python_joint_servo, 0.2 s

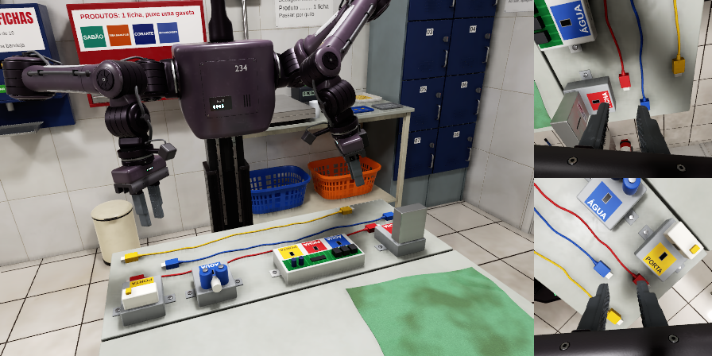R joints 107 60 -102 112 -84 6 -88, 466 -256 157, 10 5 -99, 77 -64 5, 31. L joints 134 27 -139 112 -70 21 -124, 458 235 163, 2 28 -96, -97 24 5, 31. Torso joints 771. Base. Camera 1199 -200 520, -89 24 -39, 28 96 -5
right.servo_j([1.873, 1.042, -1.777, 1.952, -1.461, 0.109, -1.544])
right.gripper.move(0.031)
left.servo_j([2.345, 0.466, -2.420, 1.950, -1.215, 0.368, -2.165])
left.gripper.move(0.031)
torso.move(0.771)
base.move(0.000, 0.000, 0.000)

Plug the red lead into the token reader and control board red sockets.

right.servo_j([2.029, 0.925, -1.993, 1.947, -1.457, 0.138, -1.753])
left.servo_j([2.333, 0.494, -2.442, 1.965, -1.223, 0.335, -2.083])
